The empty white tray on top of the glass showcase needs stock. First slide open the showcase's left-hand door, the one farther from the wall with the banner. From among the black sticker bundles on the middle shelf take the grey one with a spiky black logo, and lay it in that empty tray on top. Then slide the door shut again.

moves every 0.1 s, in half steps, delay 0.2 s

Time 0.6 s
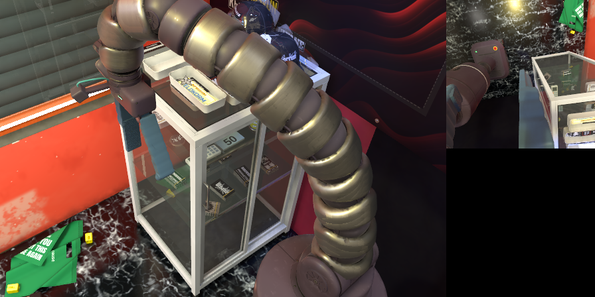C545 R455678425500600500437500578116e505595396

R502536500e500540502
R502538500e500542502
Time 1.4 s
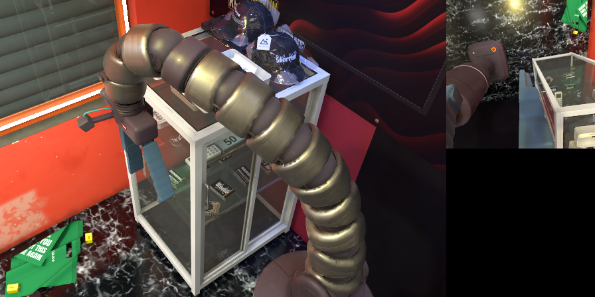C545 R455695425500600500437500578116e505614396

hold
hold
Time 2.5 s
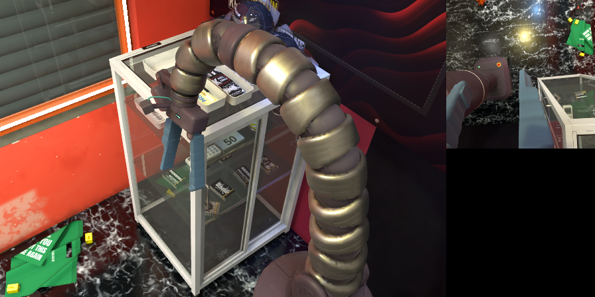C545 R475711444473593474434502575096e535616427

R561562563489518534492
R557566565493526534500
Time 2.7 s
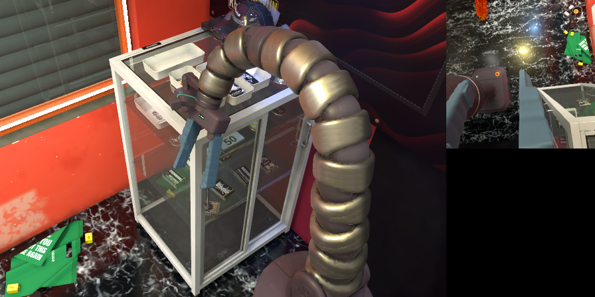C545 R480716449462587469437500577089e543619433

R555572566495534533492
R554574566499540529500
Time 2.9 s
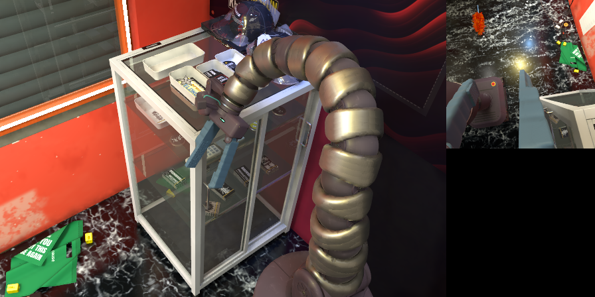C545 R488725458445577468444494583081e565632447

R551578563502546522490
R547586563502552514500
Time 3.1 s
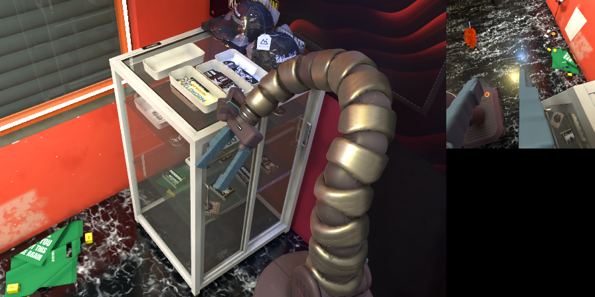C545 R495734466431568475457490590074e581644451

R542590560501558504489
R538600557496560490500
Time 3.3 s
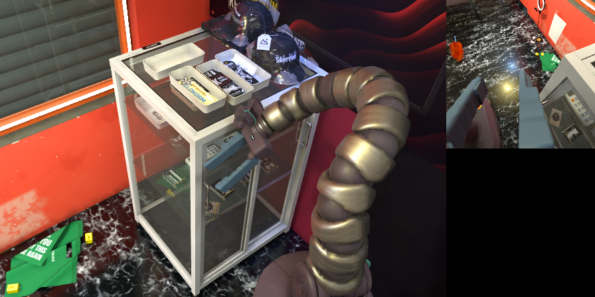C545 R499741471424563484470487595064e588651452

R532604547492560479490
R522606535485554470500
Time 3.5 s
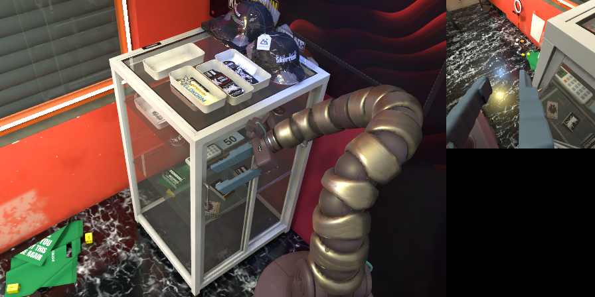C545 R503751478420560501491487599054e599662450

R515598520478544465496
R508582513478532467500
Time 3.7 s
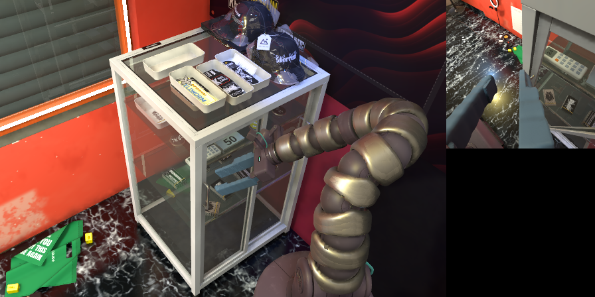C545 R507763484425564516513490599044e601670449

R503554506484522474500
R502526502491512485500
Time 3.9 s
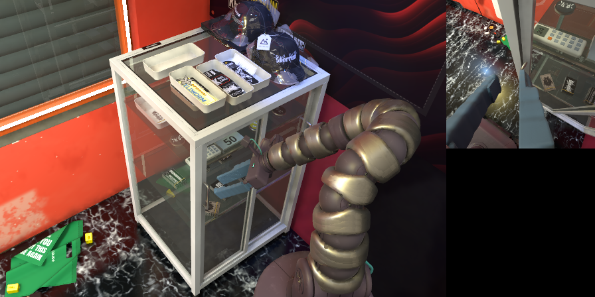C545 R508776487438575522530497595040e589671455

hold
hold
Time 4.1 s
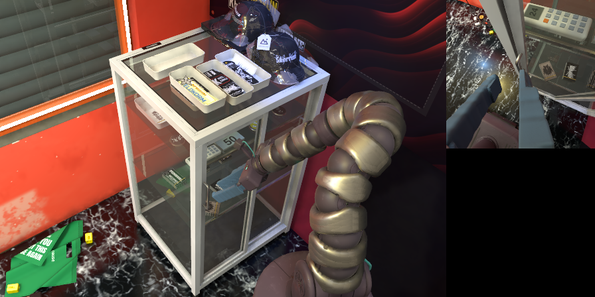C545 R508781488445581521536500593040e583669457

hold
hold
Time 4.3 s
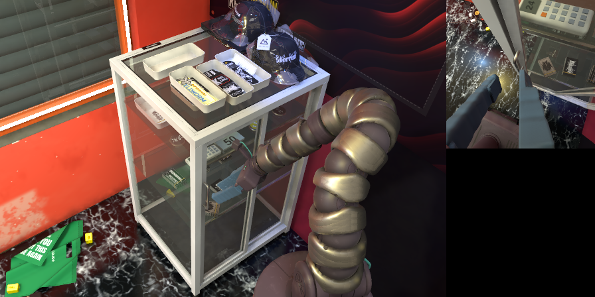C545 R509781488446581522537500593040e583669457

hold
R499496496
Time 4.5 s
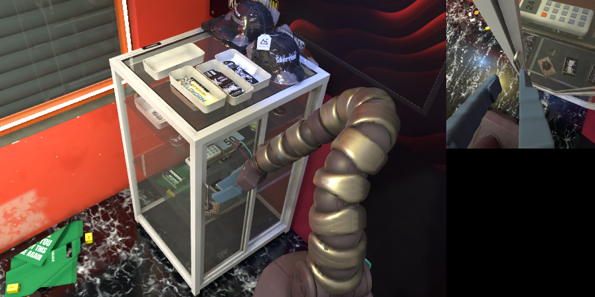C545 R509781488446581522537500593040e582669457

R497494494
hold
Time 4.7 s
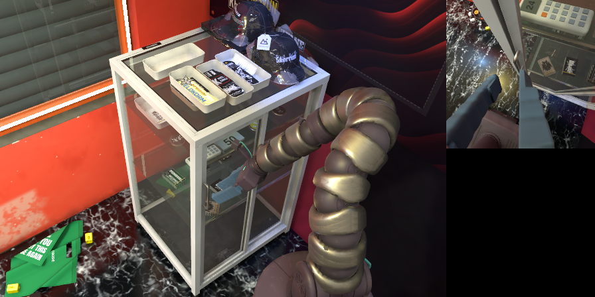C545 R509781488446582522537500593040e582669457

hold
hold
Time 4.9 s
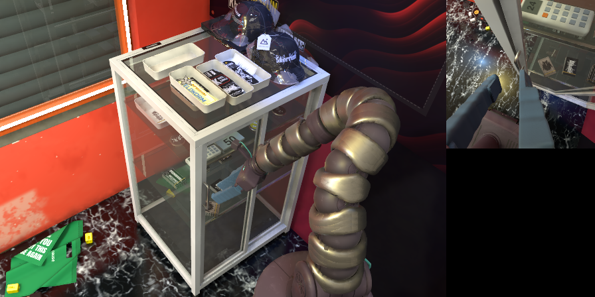C545 R508781487446582522537500593040e582668457

R494512503500500498497
R489530506
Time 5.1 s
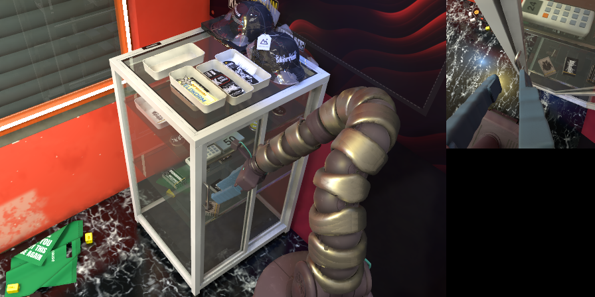C545 R508781487446582522537500593040e582668457

R482548511500500500493
R478552512502500500495
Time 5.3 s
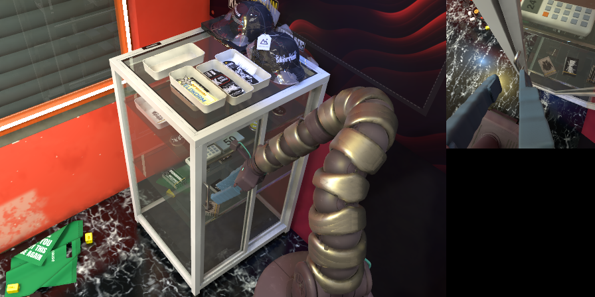C545 R507783488447582521537500593038e581669458

R477548510
R477540508
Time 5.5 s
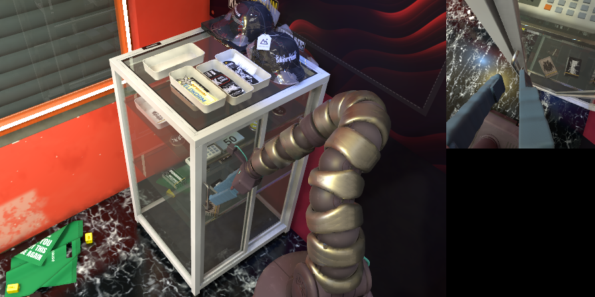C545 R505789489447582520537501593032e580674460

R479530508
R482524503500500500479
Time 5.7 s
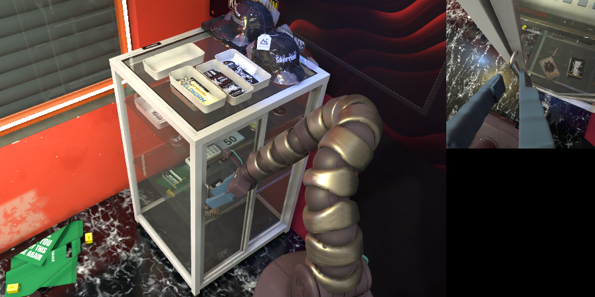C545 R503795490447582521536500593032e577680462

R488512498
R493500495502502500477
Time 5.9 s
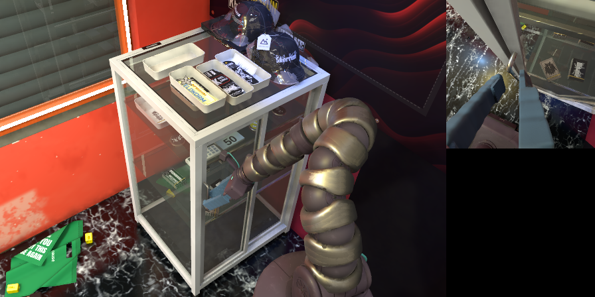C545 R500799491447582520536500593022e574685464

R495494497
R503494504
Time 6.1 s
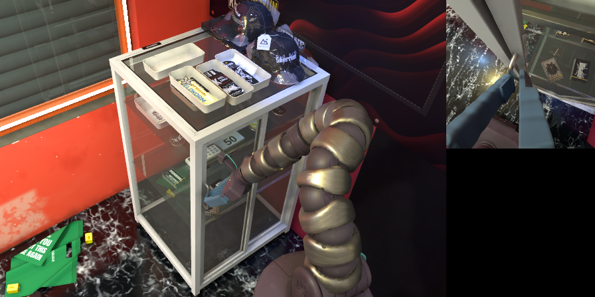C545 R499800490447582520536500593008e574687464

R514494514
R533494529
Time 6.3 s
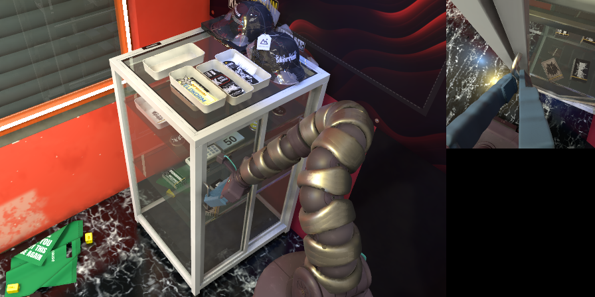C545 R499800490447582521537500593007e574687463

R556494547
R570494557
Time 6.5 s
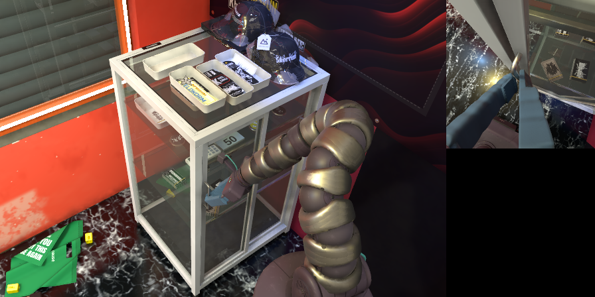C545 R501800491447582521536500593007e574687464

R578494564
R575494563
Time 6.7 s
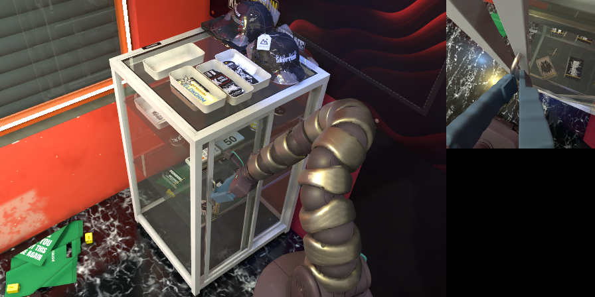C545 R509800498447582520535500594007e579685466

R576494565
R576494565
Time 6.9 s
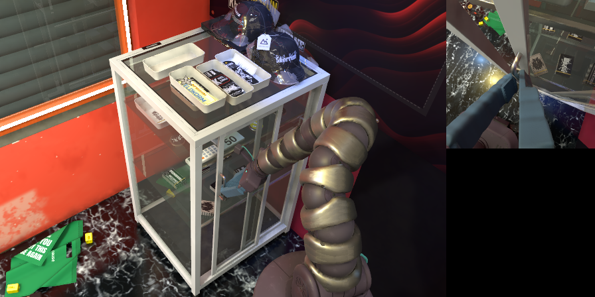C545 R515800502447582520535500594007e581685467

R576494565
R576494565
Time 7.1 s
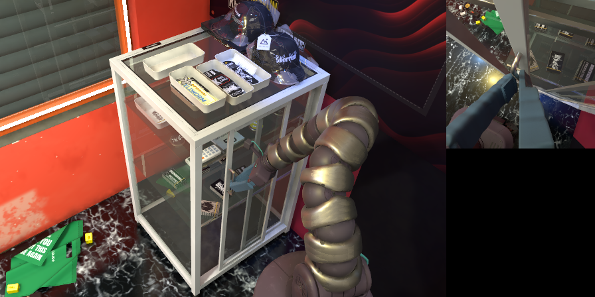C545 R523800509446582520535500594007e584684468

R567494560
R555494550
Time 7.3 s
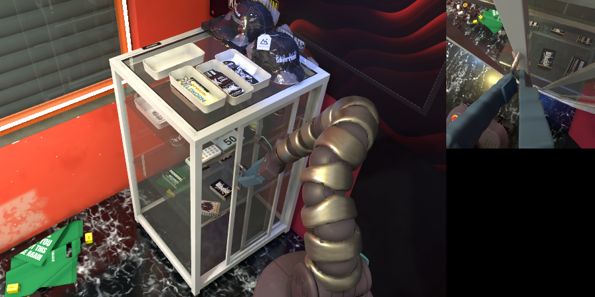C545 R533799516446582520535500594007e589685471

R543494540
R529494530
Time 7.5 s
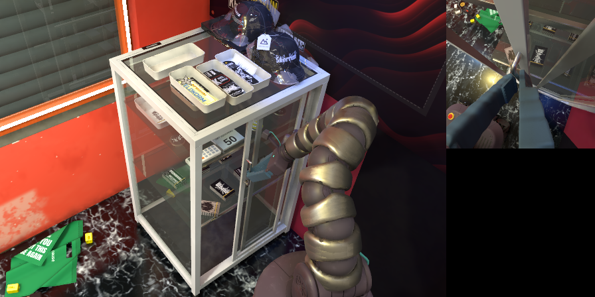C545 R539799521446582520535500594007e591686473

R515494520
hold
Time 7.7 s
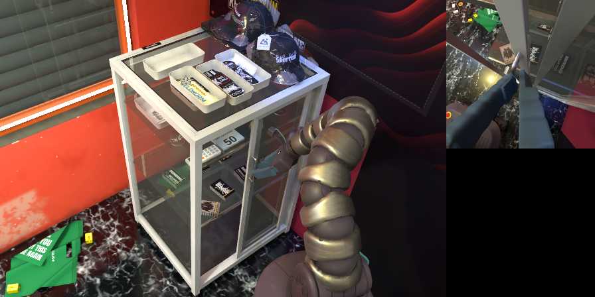C545 R542799524446582520535500594007e591686473

hold
R501494508500502500521
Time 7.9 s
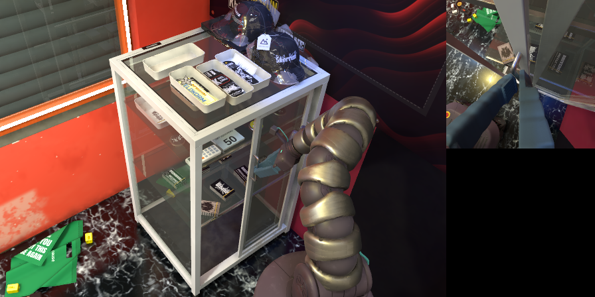C545 R543799525447582521536500593007e591687474

R507494507500502500524
R524500496
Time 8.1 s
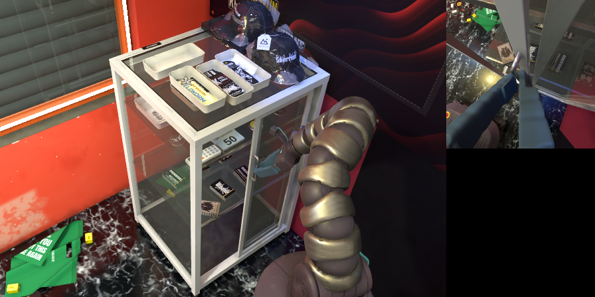C545 R543799525447582521536500593007e591687474

R543508479500502500515
R547524466502506502500
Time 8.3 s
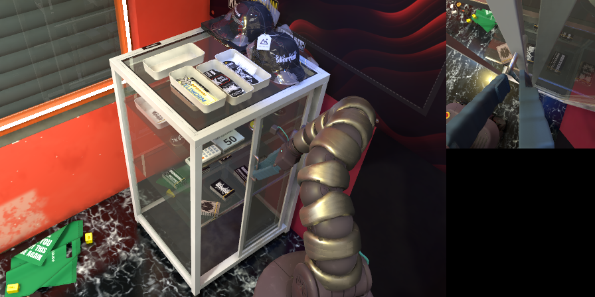C545 R544799525447582521536500593030e591687474

R538540457507512505505
R503548459510518509500e547554452
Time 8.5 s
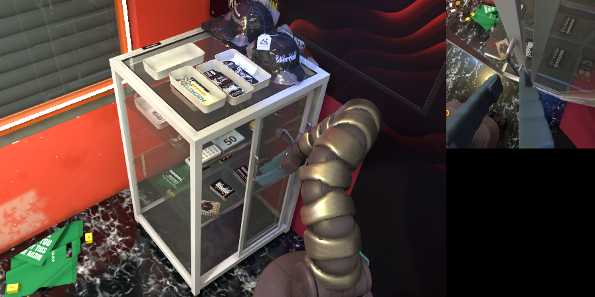C545 R550801523447582522537500593037e595688473

R475550470512522510500e524568451
R463548472510522511506e512568462
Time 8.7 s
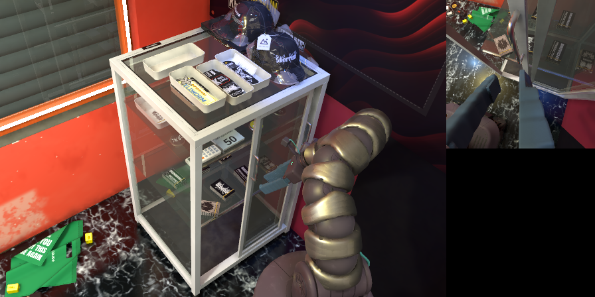C545 R553807518446580527542498591043e602692468

R468536477508518509500e506554477
R476532476505514507500e506542489
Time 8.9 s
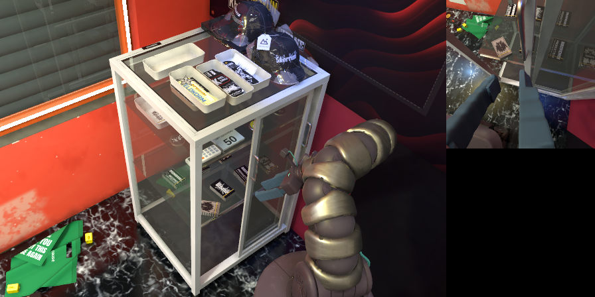C545 R548814515445575538552495585048e605703460

R479530481505512505500e499542496
R475530482505512507505e494546499
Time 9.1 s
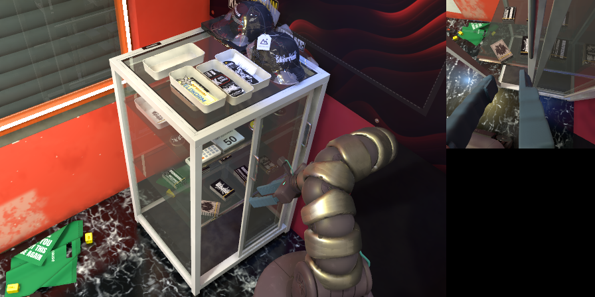C545 R545818512446572543557495582048e606708458

R468534481508516509500e488556500
R468544477510520511500e481570495
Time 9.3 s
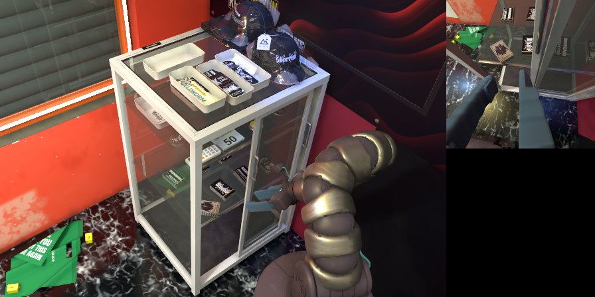C545 R542822510446570546561495579053e605714457

R464550476512524510508e467582497
R460552480510528511500e442584507
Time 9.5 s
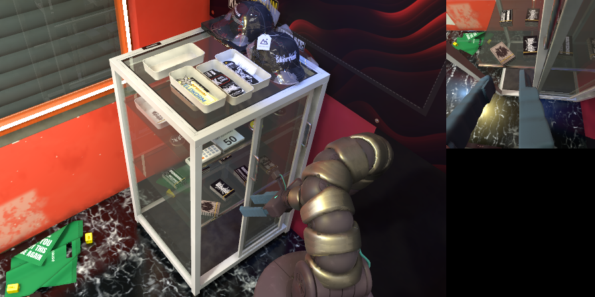C545 R539827508447566553567495574053e603721456

R458548489508532513509e418578522
R455538497504532513500e397560529
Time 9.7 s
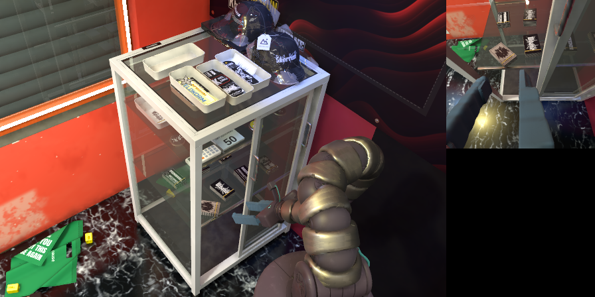C545 R534833506451563560575495566061e597730457

R455526508500532512510e383538527
R456510526498530511500
